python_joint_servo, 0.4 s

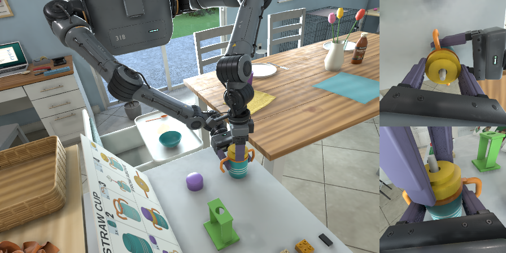R joints 56 -18 -127 51 13 -76 -67, 550 157 56, 96 -3 -29, -3 -100 0, 70. L joints 96 18 -128 79 -55 12 -143, 548 159 108, 0 0 -100, -90 43 0, 66. Torso joints 484. Camera 1080 -197 651, -78 28 -56, 40 91 -10
right.servo_j([0.969, -0.306, -2.219, 0.891, 0.229, -1.332, -1.170])
right.gripper.move(0.070)
left.servo_j([1.683, 0.317, -2.240, 1.386, -0.960, 0.215, -2.487])
left.gripper.move(0.066)
torso.move(0.484)

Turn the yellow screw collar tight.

right.servo_j([0.966, -0.309, -2.215, 0.885, 0.226, -1.334, -1.172])
right.gripper.move(0.060)
left.servo_j([1.683, 0.317, -2.239, 1.386, -0.962, 0.214, -2.480])
left.gripper.move(0.082)
